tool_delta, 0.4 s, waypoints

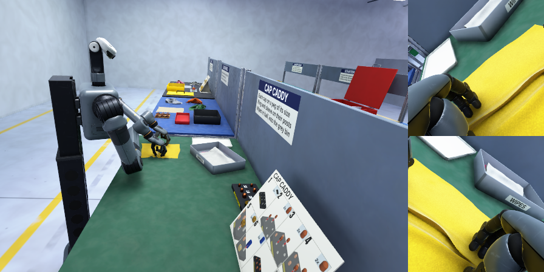R -256 649 1446, 1 100 1, 100 -1 6, 23, tips 17 28 123, 25 68 124, 6 66 124, -13 42 58. L -266 649 1636, 0 100 0, -100 0 -6, 48, tips 16 -14 123, 27 -80 124, 6 -76 124, -13 -41 62. Base. Camera 665, 2 33 94, 100 -6 0

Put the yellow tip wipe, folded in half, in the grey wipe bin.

R500499503501500500494t500504499i500496499m500495499r500499504 L499501503499500500485t501486499i499507500m500506499r500500502 B500500500
